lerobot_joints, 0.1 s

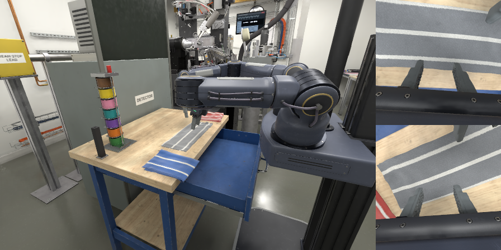R joints 16 79 62 58 -73 92 -125, 588 -110 920, -17 4 -98, 30 96 -2, 53. L joints 16 83 65 94 -102 79 79, 509 -12 898, 24 -5 -97, -1 -100 5, 52. Torso joints 587. Base. Camera 153 786 1247, 42 -83 -37, -90 -44 -3
{"right_j1.pos": 16.0, "right_j2.pos": 78.9, "right_j3.pos": 61.6, "right_j4.pos": 57.6, "right_j5.pos": -73.1, "right_j6.pos": 91.6, "right_j7.pos": -124.9, "right_grip.pos": 49, "left_j1.pos": 15.9, "left_j2.pos": 82.9, "left_j3.pos": 65.2, "left_j4.pos": 94.3, "left_j5.pos": -102.4, "left_j6.pos": 78.6, "left_j7.pos": 78.9, "left_grip.pos": 47, "t1.pos": 587.4, "forward.pos": 0.0, "left.pos": 0.0, "turn_left.pos": 0.0}

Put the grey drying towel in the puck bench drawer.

{"right_j1.pos": 12.3, "right_j2.pos": 83.0, "right_j3.pos": 60.4, "right_j4.pos": 52.0, "right_j5.pos": -74.2, "right_j6.pos": 91.6, "right_j7.pos": -131.7, "right_grip.pos": 49, "left_j1.pos": 13.6, "left_j2.pos": 84.8, "left_j3.pos": 63.3, "left_j4.pos": 92.0, "left_j5.pos": -103.8, "left_j6.pos": 77.9, "left_j7.pos": 79.1, "left_grip.pos": 50, "t1.pos": 587.4, "forward.pos": 0.1, "left.pos": 0.0, "turn_left.pos": 0.0}
